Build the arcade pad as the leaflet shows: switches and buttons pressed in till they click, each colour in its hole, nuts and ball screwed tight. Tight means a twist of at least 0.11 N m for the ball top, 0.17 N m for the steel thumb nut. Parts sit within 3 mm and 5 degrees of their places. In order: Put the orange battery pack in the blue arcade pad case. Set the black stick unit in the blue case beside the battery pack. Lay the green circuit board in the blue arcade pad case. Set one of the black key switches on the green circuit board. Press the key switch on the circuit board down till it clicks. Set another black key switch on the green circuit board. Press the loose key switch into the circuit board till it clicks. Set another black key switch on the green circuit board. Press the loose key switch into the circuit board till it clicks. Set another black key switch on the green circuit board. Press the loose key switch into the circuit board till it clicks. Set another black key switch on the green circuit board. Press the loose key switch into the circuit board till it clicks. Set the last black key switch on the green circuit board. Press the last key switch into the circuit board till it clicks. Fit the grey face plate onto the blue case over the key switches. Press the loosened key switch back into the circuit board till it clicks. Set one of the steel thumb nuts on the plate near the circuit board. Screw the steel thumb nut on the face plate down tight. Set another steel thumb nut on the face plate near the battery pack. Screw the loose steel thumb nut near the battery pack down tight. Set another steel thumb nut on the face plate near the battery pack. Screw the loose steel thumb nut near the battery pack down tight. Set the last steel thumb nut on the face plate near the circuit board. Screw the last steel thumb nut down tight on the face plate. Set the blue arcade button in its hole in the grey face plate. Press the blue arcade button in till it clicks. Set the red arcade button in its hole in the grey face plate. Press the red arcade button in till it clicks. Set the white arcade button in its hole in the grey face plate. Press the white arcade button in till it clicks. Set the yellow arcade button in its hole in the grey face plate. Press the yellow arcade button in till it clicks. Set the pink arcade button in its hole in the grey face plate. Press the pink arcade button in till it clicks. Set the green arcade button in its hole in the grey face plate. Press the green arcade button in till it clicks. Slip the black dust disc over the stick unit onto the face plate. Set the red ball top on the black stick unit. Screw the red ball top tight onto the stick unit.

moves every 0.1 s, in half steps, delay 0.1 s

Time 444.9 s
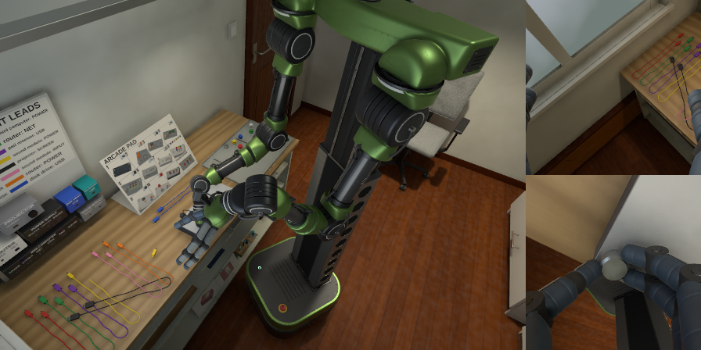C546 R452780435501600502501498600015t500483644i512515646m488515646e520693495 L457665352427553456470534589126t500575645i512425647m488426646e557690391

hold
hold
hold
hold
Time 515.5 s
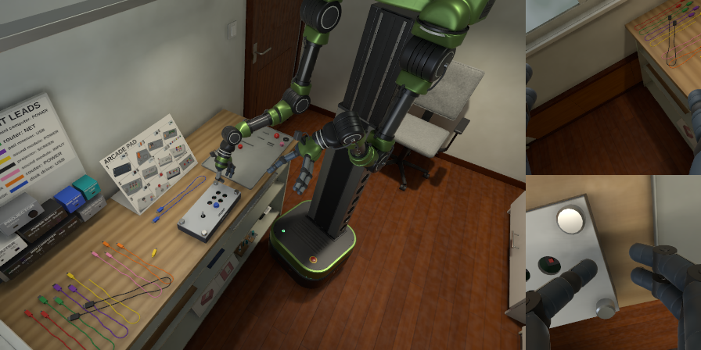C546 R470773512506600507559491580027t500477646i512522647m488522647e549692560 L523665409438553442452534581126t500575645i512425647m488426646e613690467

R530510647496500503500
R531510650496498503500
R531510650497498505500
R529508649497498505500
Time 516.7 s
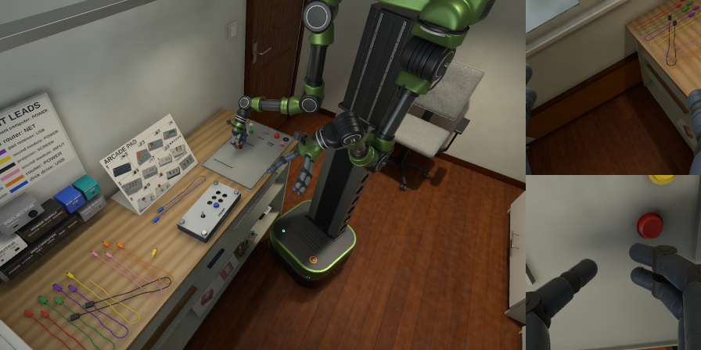C546 R482778580500600500558500582027t500477646i512522647m488522647e567692562 L523665409438553442452534581126t500575645i512425647m488426646e613690467

R511504552
hold
hold
hold
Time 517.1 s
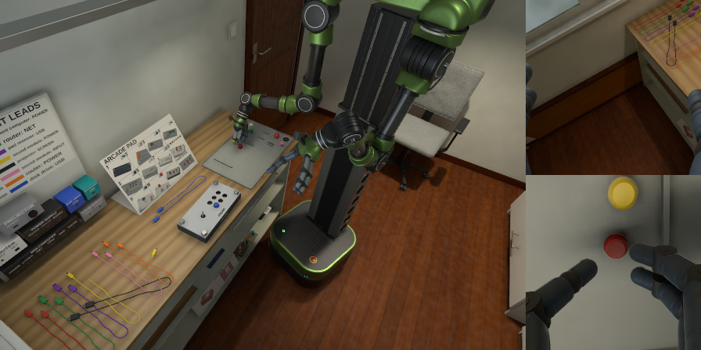C546 R484779588500600500558500582027t500477646i512522647m488522647e564693563 L523665409438553441452534581126t500575645i512425647m488426646e613690467

R502498501500500500500
hold
R502502501
R502518501
R502538501
R502550501
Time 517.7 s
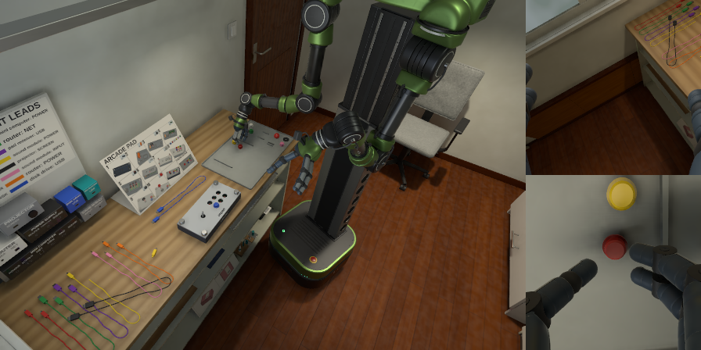C546 R484779589500600500558500582027t500477646i512522647m488522647e564693563 L523665409438553441452534581126t500575645i512425647m488426646e613690467

R502552501
R502536501
hold
hold
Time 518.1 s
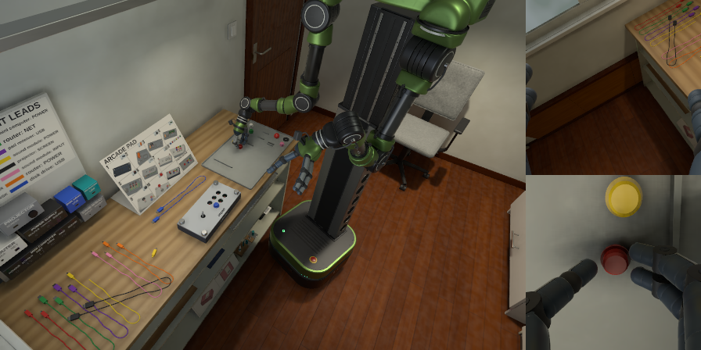C546 R484787589500600500558500582027t500477646i512522647m488522647e561693565 L523665409438553441452534581126t500575645i512425647m488426646e613690467

hold
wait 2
R502500501
Rt500506500i500495500m500495500
hold
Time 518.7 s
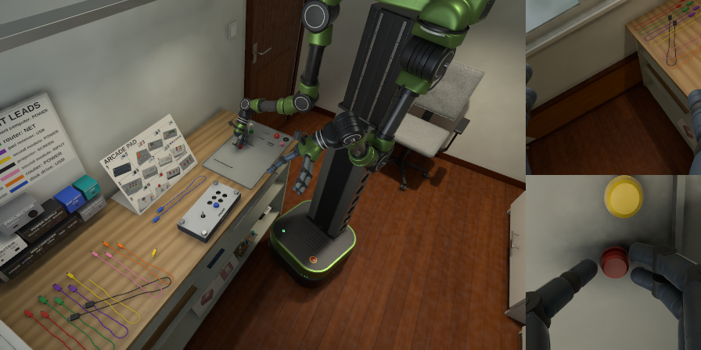C546 R484788589500600500558500582027t500478646i512522647m488522647e561693565 L523665409438553441452534581126t500575645i512425647m488426646e613690467

Rt500506500i500495500m500495500
Rt500506500i500495500m500495500
Rt500501500i500498500m500495500
Rt500503498i500498499m500498499
Rt500507497i500495498m500496498
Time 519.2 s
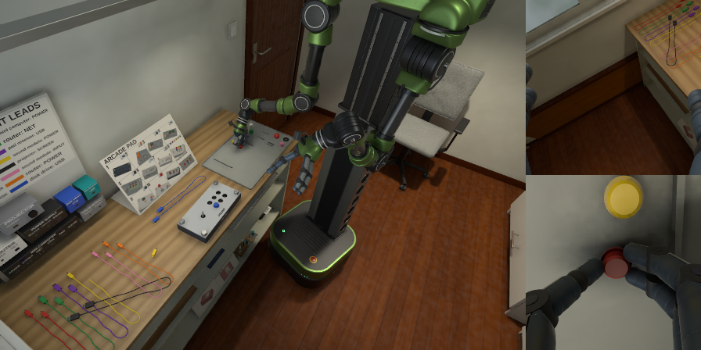C546 R484788589500600500558500582017t500483647i512517647m488517647e560693565 L523665409438553441452534581126t500575645i512425647m488426646e613690467

Rt500512495i500492497m500493497
R500490496m500492497
R498474486t500511496i500491497
R490464460t500510496m500491497
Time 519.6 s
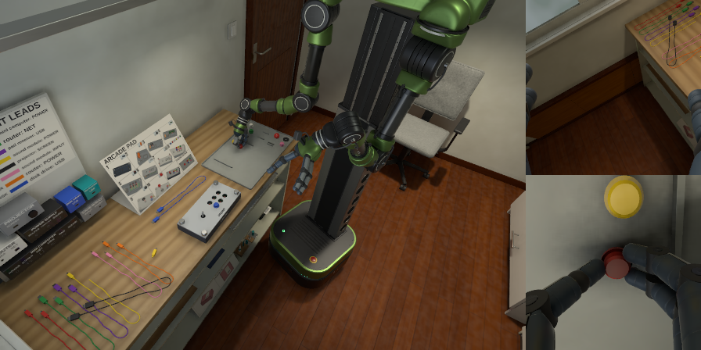C546 R484788589500600500558500582014t500485645i512517647m488517647e561693565 L523665409438553441452534581126t500575645i512425647m488426646e613690467

R482464425
R471468393
R464470370
R461472358
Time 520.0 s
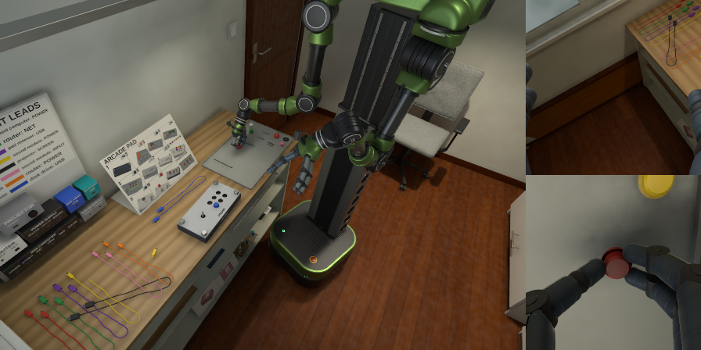C546 R481783579500600500558499582014t500485645i512516647m488517647e564693563 L523665409438553441452534581126t500575645i512425647m488426646e613690467

R459472352
R458472350
R458470350
R459470348
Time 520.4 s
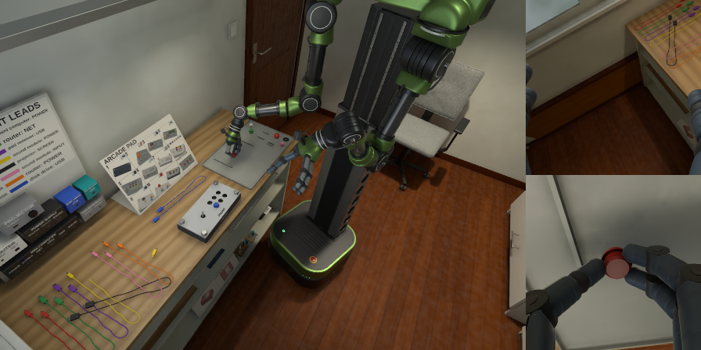C546 R475779557501600501558499582014t500485645i512516647m488517647e565693565 L523665408438553441452534581126t500575645i512425647m488426646e613690467

R459470348
R457470347
R457470349
R457470349
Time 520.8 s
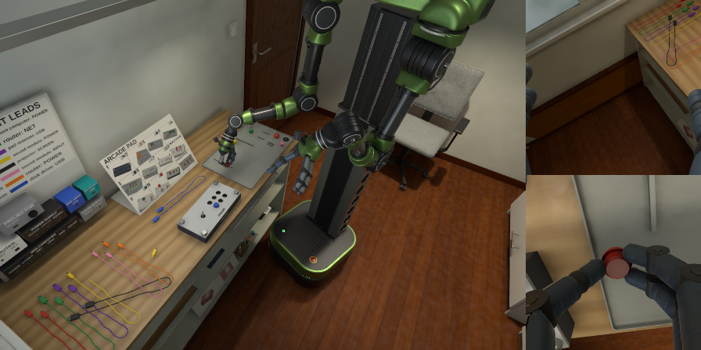C546 R468774533501600501558499582014t500485645i512516647m488517647e559693566 L523665409438553441452534581126t500575645i512425647m488426646e613690467

R458470350
R459470348
R459470348
R460472351
